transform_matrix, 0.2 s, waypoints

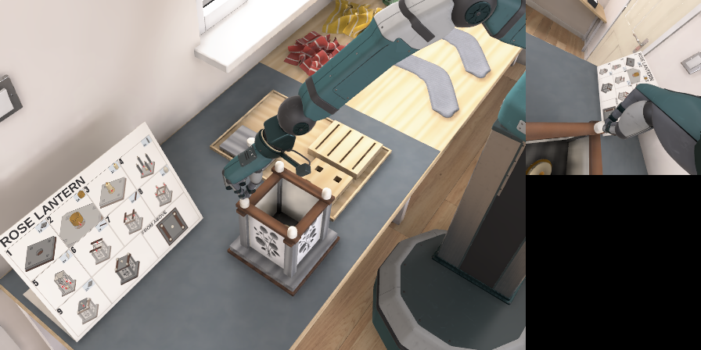R 576 -452 230, -4 -6 -100, 80 -60 0, 0, tips 14 38 125, 17 49 125, 7 44 68. Base. Camera 1123 52 1197, -49 -40 -77, -63 78 -1
matrix: 0.596 0.802 -0.044 0.576 0.800 -0.598 -0.056 -0.452 -0.072 -0.002 -0.997 0.230; gripper: 0.000; thumb: 0.014 0.038 0.125; index: 0.017 0.049 0.125; middle: 0.007 0.044 0.068
base: 0.000 0.000 0.000

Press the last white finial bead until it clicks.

matrix: 0.596 0.802 -0.042 0.575 0.800 -0.597 -0.057 -0.451 -0.071 0.000 -0.997 0.245; gripper: 0.011; thumb: 0.015 0.026 0.125; index: 0.015 0.068 0.127; middle: 0.007 0.044 0.074
